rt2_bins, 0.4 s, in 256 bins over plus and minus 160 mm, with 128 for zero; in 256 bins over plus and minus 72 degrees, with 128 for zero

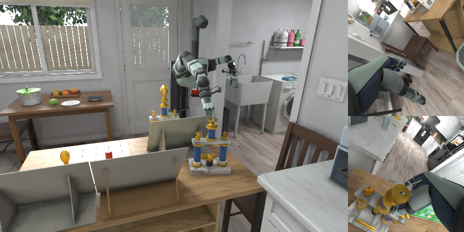R 605 -585 1090, 16 12 -98, 64 -77 1, 42, tips 12 1 105, 13 76 105, 5 36 58, -8 34 51. L 218 400 1048, 0 1 -100, -77 64 0, 81, tips 13 10 103, 18 -89 104, 3 -90 105, -11 -90 102. Base. Camera 1177 -1547 1507, -62 71 -34, 75 66 1

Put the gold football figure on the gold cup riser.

0 121 122 146 128 128 128 118 128 128 128 128 128 128 128 128 130 128 128 129 128 128 128 128 128 128 0 128 128 128 128 128 128 128 128 128 128 128 128 128 128 128
